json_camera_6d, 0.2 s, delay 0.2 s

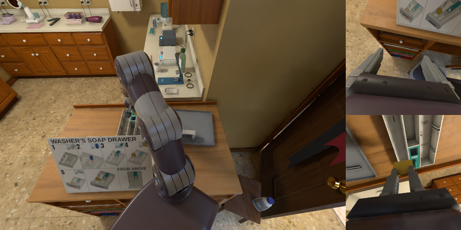R -205 -31 854, -7 37 93, -100 -5 -6, 27. L -434 432 492, -15 -2 99, 99 -1 15, 94. Base. Head -57 51. Camera 791, 0 -63 -77
{"right": {"position": [-0.205, -0.031, 0.854], "rotation": [-0.027, 0.928, -0.372, -0.997, -0.052, -0.057], "gripper": 0.027}, "left": {"position": [-0.434, 0.432, 0.492], "rotation": [-0.010, -1.000, -0.019, 0.989, -0.013, 0.148], "gripper": 0.094}, "base": [0.000, 0.000, 0.000], "head": [-0.990, 0.885]}

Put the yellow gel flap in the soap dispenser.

{"right": {"position": [-0.287, 0.006, 0.848], "rotation": [0.021, 0.881, -0.474, -1.000, 0.014, -0.018], "gripper": 0.000}, "left": {"position": [-0.434, 0.432, 0.492], "rotation": [-0.010, -1.000, -0.020, 0.989, -0.013, 0.148], "gripper": 0.094}, "base": [0.000, 0.000, 0.000], "head": [-0.989, 0.885]}
